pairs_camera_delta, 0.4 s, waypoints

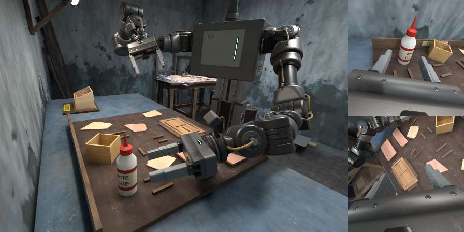R -92 -184 641, 34 90 -27, -94 33 -7, 90. L -42 104 356, -96 23 -13, -20 -33 92, 66. Base. Camera 292, 5 -94 -33

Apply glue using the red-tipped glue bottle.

R: position x=+1 y=+0 z=+0 rotation rx=-0.2 ry=-0.1 rz=+0.0 | L: position x=-9 y=+2 z=-1 rotation rx=-0.1 ry=+0.1 rz=-0.2 grip=-4 | base forward=+0 left=+0 turn_left=+0.0
